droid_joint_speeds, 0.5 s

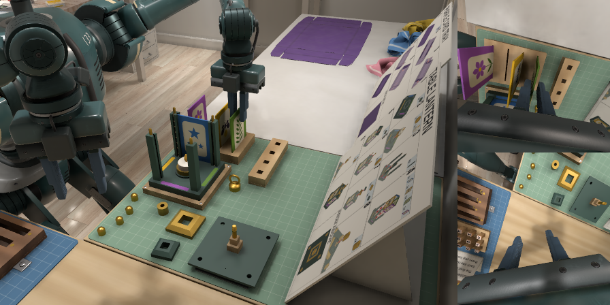R joints 137 60 -112 112 -62 100 -76, 376 -276 201, 0 0 -100, 82 58 0, 45. L joints 119 38 -112 105 111 -82 -30, 437 154 103, 0 -1 -100, 100 -1 0, 13. Torso joints 256. Base. Camera 761 -589 563, -35 74 -57, 91 41 -3

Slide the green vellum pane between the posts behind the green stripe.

[0.00, 0.00, 0.00, 0.00, 0.00, 0.00, 0.00, 0.59, 0.00, 0.00, 0.00, 0.00, 0.00, 0.00, 0.00, 0.95, 0.000, 0.000, 0.000, 0.000]
